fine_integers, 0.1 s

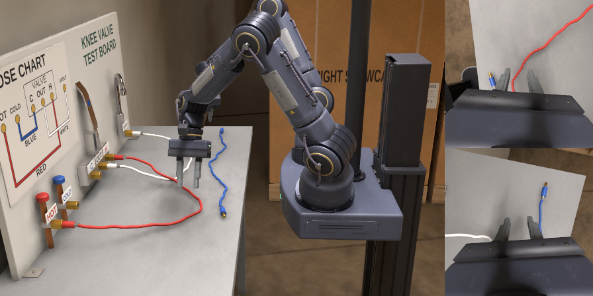R 466 -418 103, 14 -45 -88, -95 -30 0, 36. L 434 156 107, 4 42 -91, 99 -16 -3, 36. Base. Camera 202 1351 701, 10 -92 -38, -99 -10 -3
46616,-41755,10320,22574,-16571,5603,3629,43411,15557,10698,-21404,-18129,-4433,3627,0,0,0

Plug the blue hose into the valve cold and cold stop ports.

43733,-45972,9822,21210,-17972,5247,3629,39966,13125,10335,-19485,-19721,-4329,3626,-12,-4,-2
